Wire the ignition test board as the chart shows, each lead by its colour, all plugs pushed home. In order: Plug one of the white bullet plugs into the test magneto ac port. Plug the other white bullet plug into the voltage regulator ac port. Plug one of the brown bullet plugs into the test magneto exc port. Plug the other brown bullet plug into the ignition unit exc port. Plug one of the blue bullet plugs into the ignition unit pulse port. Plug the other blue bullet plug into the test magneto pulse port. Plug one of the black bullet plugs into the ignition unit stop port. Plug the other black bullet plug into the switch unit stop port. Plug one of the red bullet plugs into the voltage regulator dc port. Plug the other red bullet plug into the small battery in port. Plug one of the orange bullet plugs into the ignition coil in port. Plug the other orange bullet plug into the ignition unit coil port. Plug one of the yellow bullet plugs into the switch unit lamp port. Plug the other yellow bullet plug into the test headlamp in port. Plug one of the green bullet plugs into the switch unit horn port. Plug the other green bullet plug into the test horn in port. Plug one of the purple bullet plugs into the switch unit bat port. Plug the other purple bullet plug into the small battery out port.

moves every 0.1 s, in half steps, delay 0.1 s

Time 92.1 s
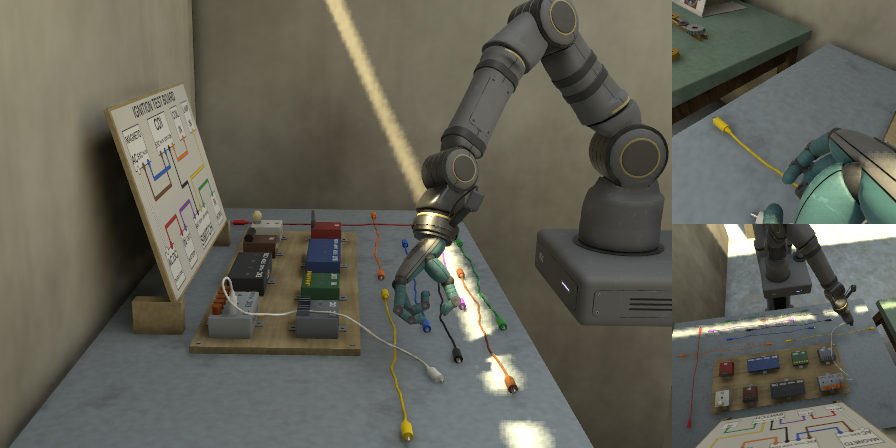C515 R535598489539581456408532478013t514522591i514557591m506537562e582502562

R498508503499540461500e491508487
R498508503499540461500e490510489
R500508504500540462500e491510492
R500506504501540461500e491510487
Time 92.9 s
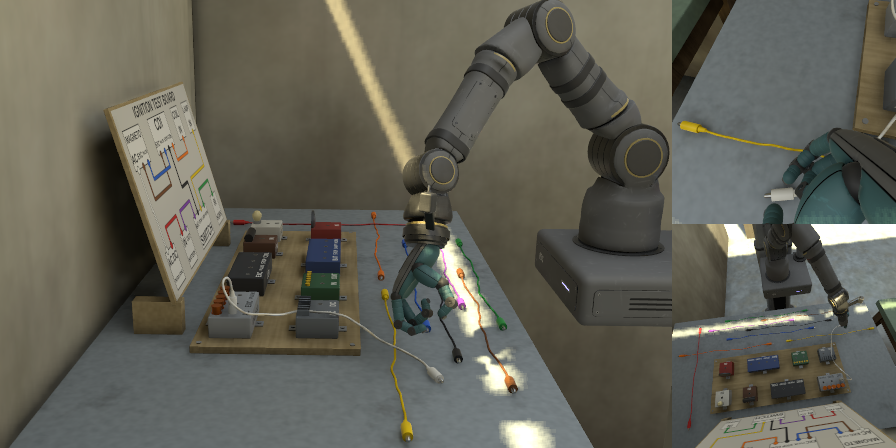C515 R535600489547563438427567514013t514522591i514557591m506537562e580504558

R501506503503540462500
R500506504503542462500
R501506503505542463500
R501506503505542463500
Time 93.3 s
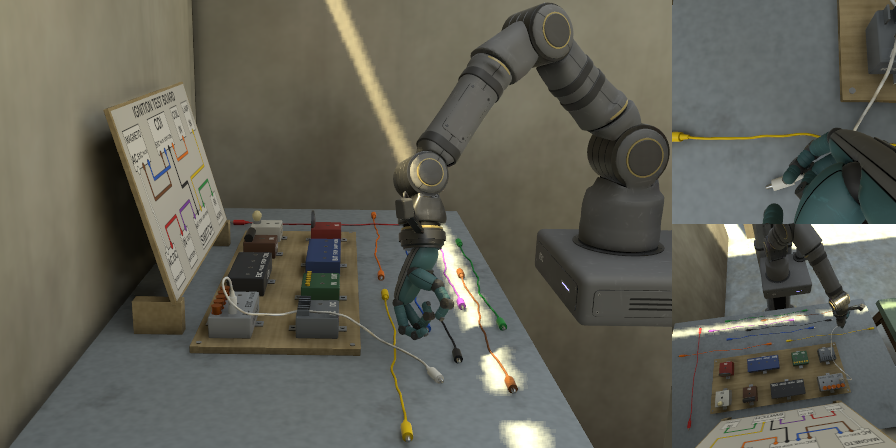C515 R535600489545556431444578527013t514522591i514557591m506537562e578506556

R501506503506540464500
R501506503506540464500
R502506504507540462500
R502506504507542462500
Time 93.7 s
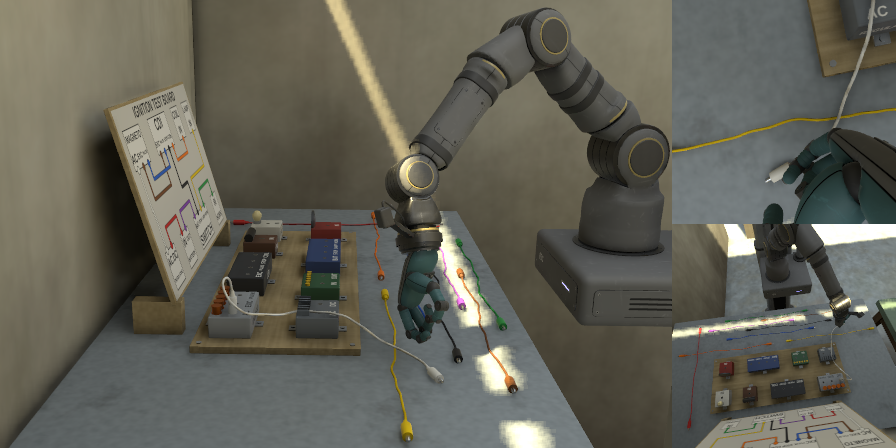C515 R535602489538550422471586541013t514522591i514557591m506537562e577508554

R503504502507542462500
R503504502509542463500
R501504503509540463500
R502504501509540463500
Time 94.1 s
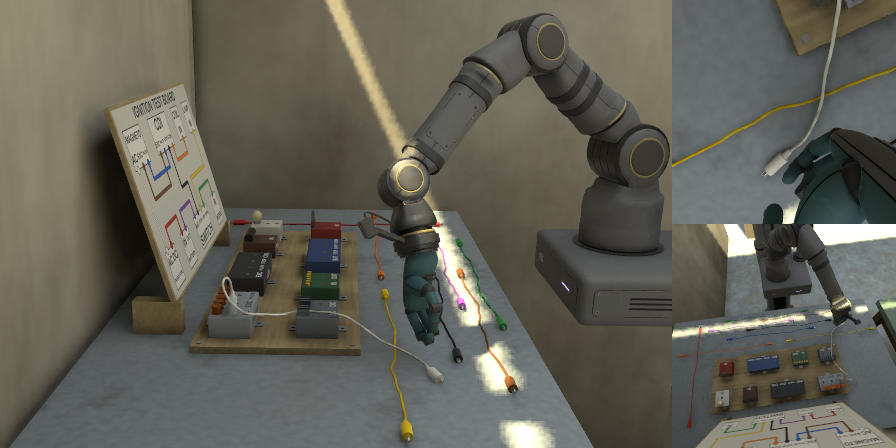C515 R535602489530546417498588548013t514522591i514557591m506537562e576510553

R501506503509540463500
R503504502512540463500
R503504502512540463500
R503504502515540462500
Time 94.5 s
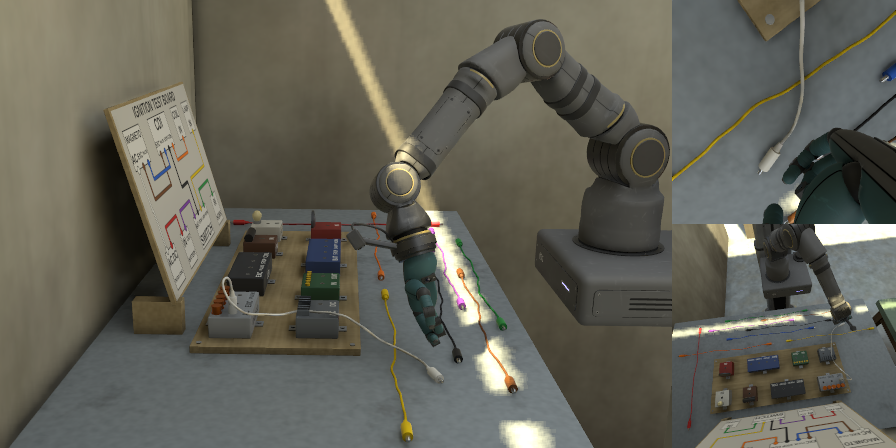C515 R535603489521546414525583550013t514522591i514557591m506537562e574512551

R502504501515538462500
R502502501515538462500
R502502501516536463500
R502502501517536461500
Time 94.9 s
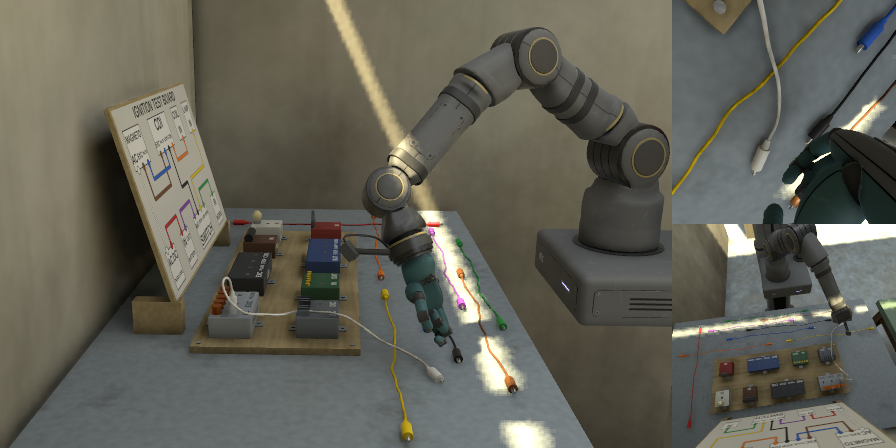C515 R535604489513550414551571549013t514522591i514557591m506537562e573514550

R500504500519534460500
R500504500520534461500
R500504500521532459500
R500504500523530460500
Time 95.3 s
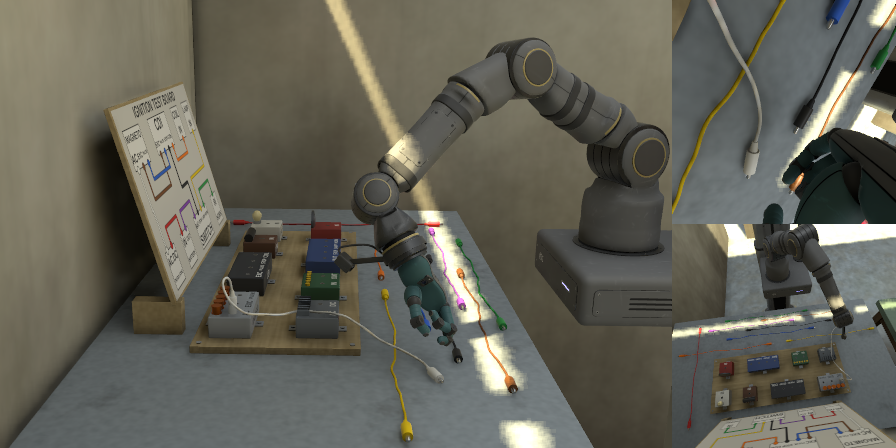C515 R535605489508556418572554543013t514522591i514557591m506537562e571518548

R500504500526528459500
R498504499528526459500
R498504499530522460500
R499506497533518459500
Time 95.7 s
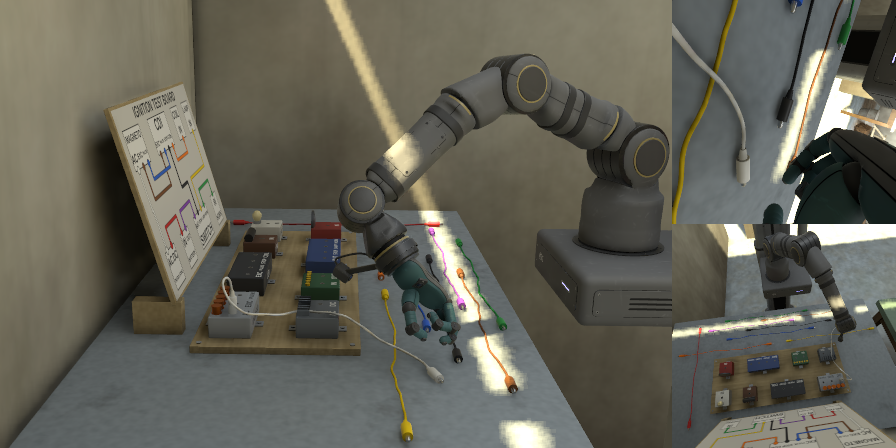C515 R535606489509564423586534538013t514522591i514557591m506537562e568524546

R498510499532514461500
R498514499531510465500
R498522499523506475500
R500526500515504484500
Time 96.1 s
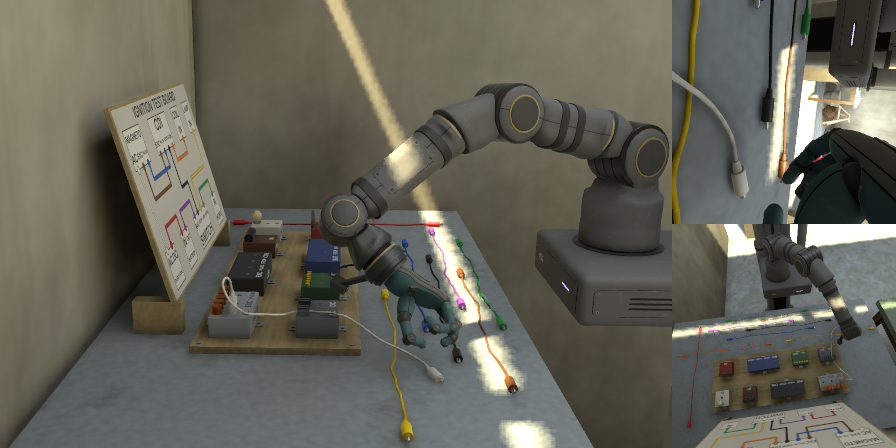C515 R535607489517573434594509534013t514522591i514557591m506537562e566534542

R500522500
hold
hold
hold
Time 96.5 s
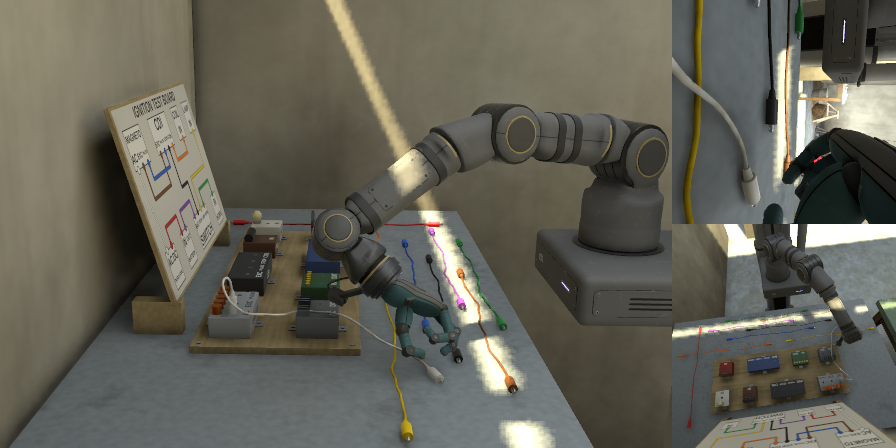C515 R535611488521576439595500533013t514522591i514557591m506537562e564542540

R501500503
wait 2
R501508503502498501500
R501518503
R502526501
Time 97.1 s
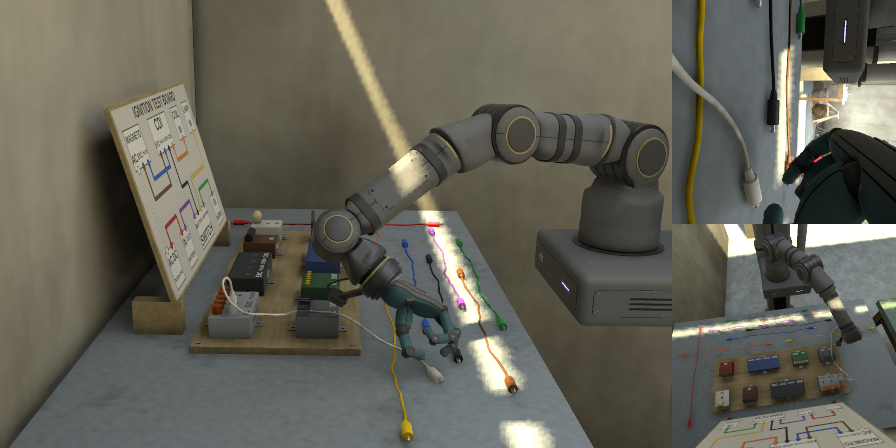C515 R535612489521577439594500533013t514522591i514557591m506537562e564542540

R502528501502498501500
R502526501
R501522503
R501516503
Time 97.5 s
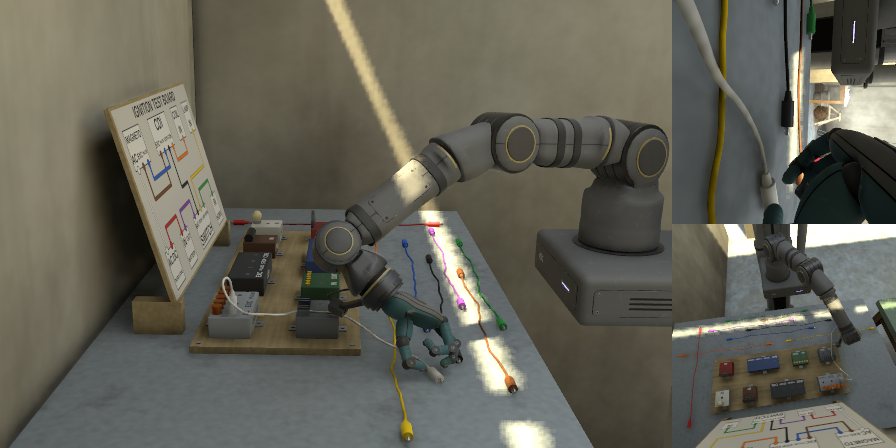C515 R536616489521577440594500534013t514522591i514557591m506537562e564545540

R499510502
R499506502
hold
hold
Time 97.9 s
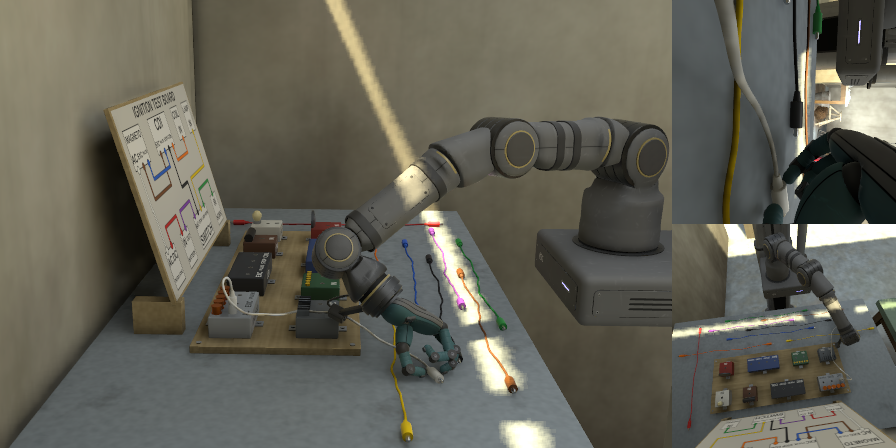C515 R536618489521577440594500534013t514522591i514557591m506537562e564547539

hold
Rt500503500i500497500
Rt501505500i501495500
hold
Rt500503500i500495500
Ri500495500
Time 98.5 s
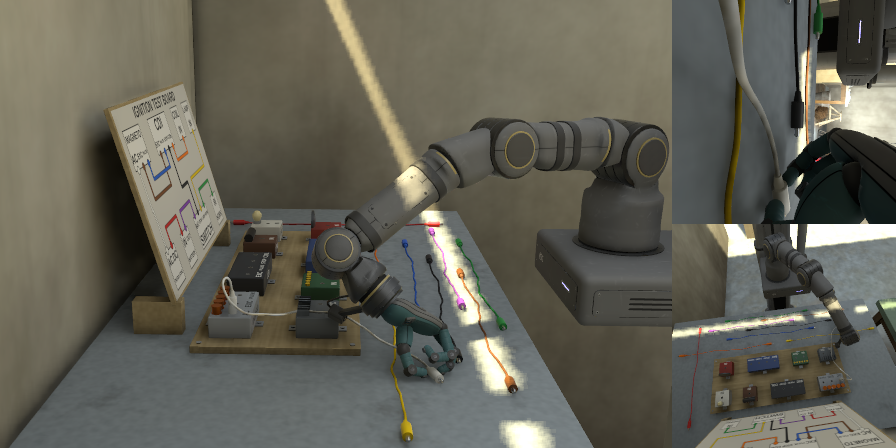C515 R536618489521577440594500534007t515526591i515553592m506537562e564547539

Rt500501500i501495500
Rt500499500i500499500
R502500501t501504497i501496497m500500499
Rt501510494i502491494m500500497
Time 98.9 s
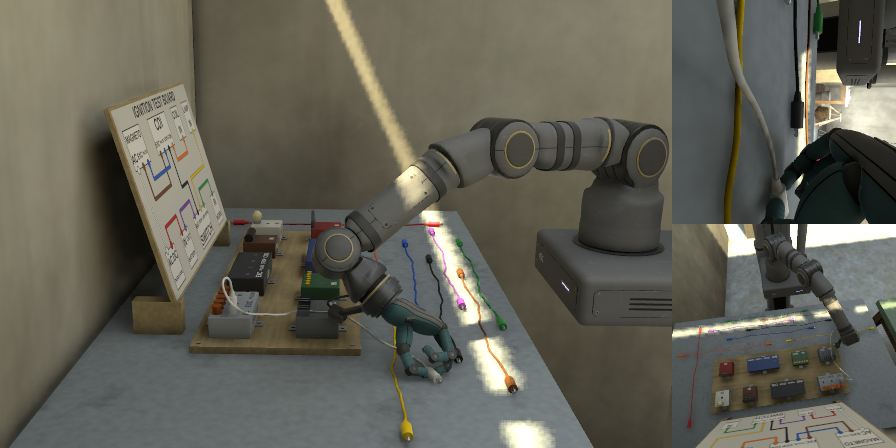C515 R536618489521577440594500534004t515526591i515549592m506537562e564547539

Rt502514492i503487492
Rm500500497
Rt502515493i503486492m500500497
hold
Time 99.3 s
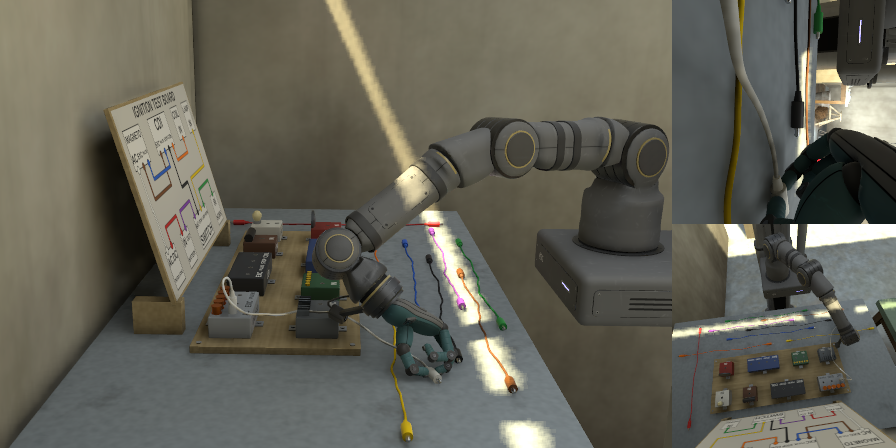C515 R536618489521577440594500534003t515527590i515549591m506537559e564547539

Rm500500497
hold
hold
R500498500m500500498
R500496500
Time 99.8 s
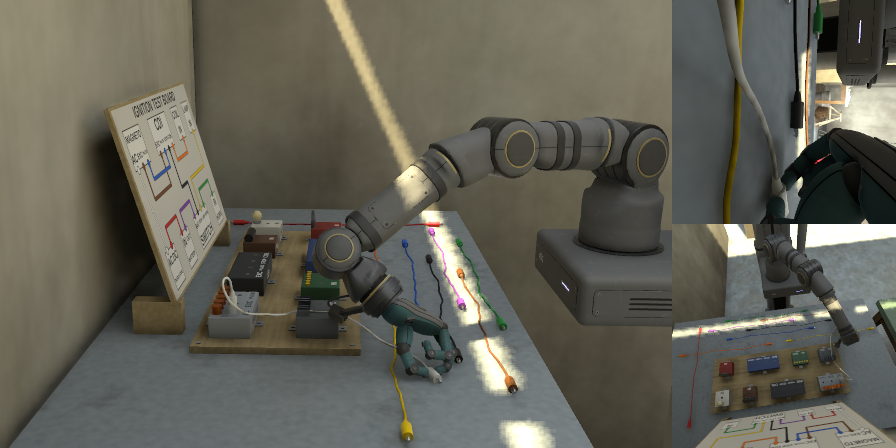C515 R536618489521577440594500534003t515527591i515548592m506537555e564547539

R499492502
R499488502t501515491i503486491m500501499
R501482503
R501478503
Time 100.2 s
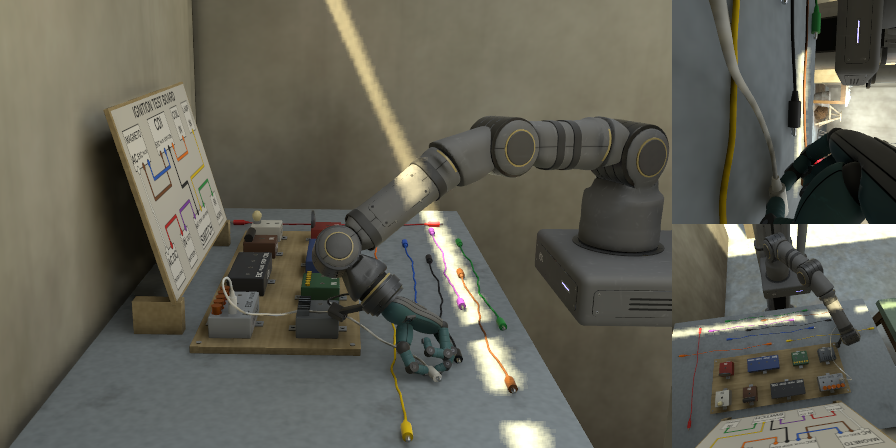C515 R536617489521577440594500534003t515527591i515548592m506538553e564546539

R501474503
R501472503
hold
hold
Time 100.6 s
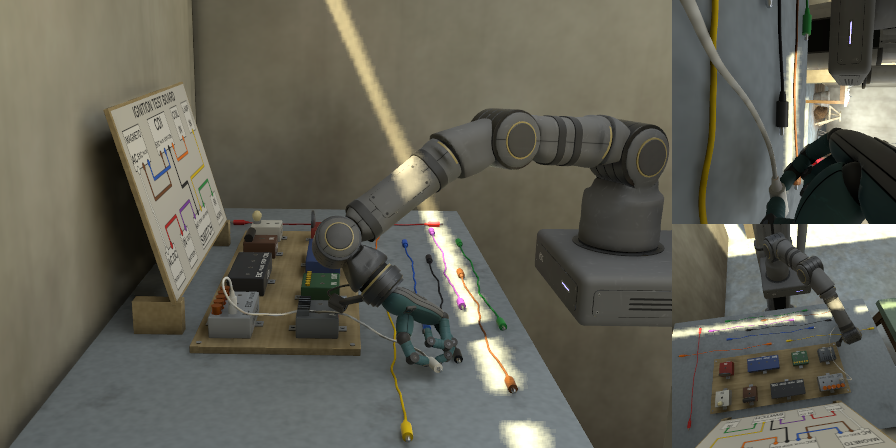C515 R536614489521577440594500534003t515527591i516548592m506538553e564543540

R500494500
hold
hold
hold
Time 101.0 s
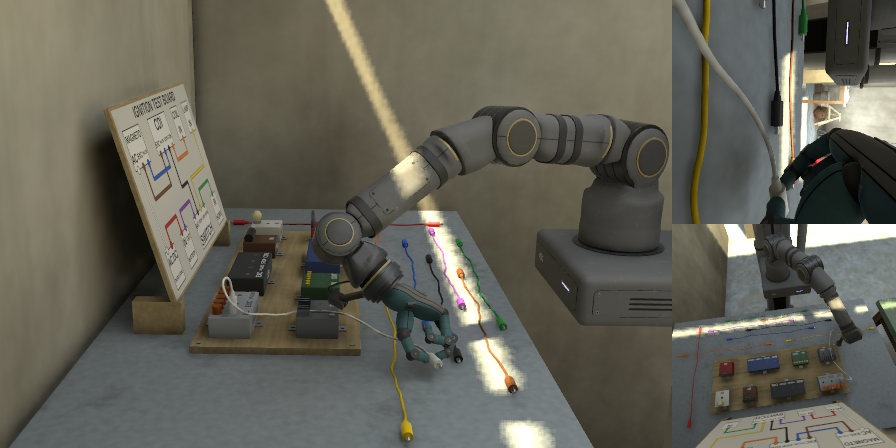C515 R536613489521577440594500534003t515527591i516548592m506538553e564542540

R497472508495500504500
R494448513491498511500
R493434519483498523500
R494436520480498532500
R495446518474496541500
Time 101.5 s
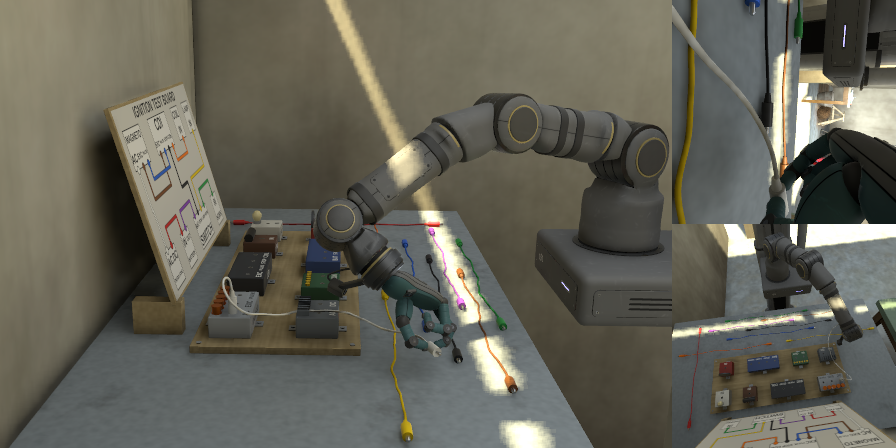C515 R535607490518576438594505534003t515527591i516548592m506538553e565536541

R494452517474494545500
R494456517476492546500
R491458518477492547500
R490458520481492549500
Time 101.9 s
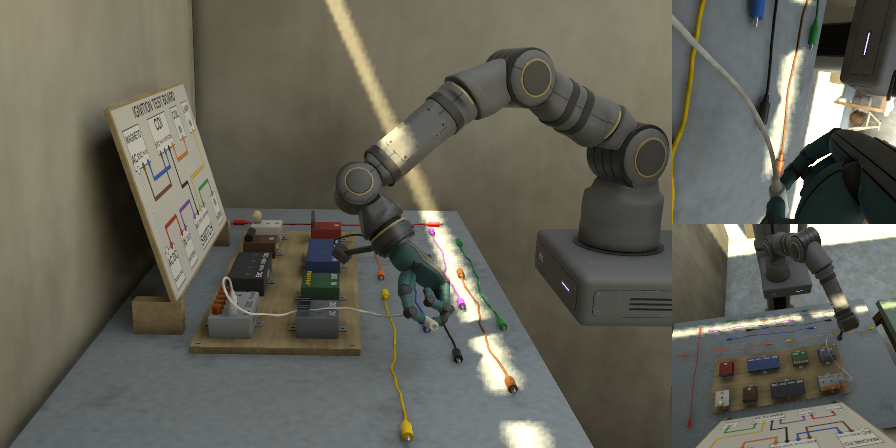C515 R534599492504569428589530534003t515527591i516548592m506538553e571520546

R489460521482490550500
R489460521486490552500
R487462525488488552500
R487464525491488551500
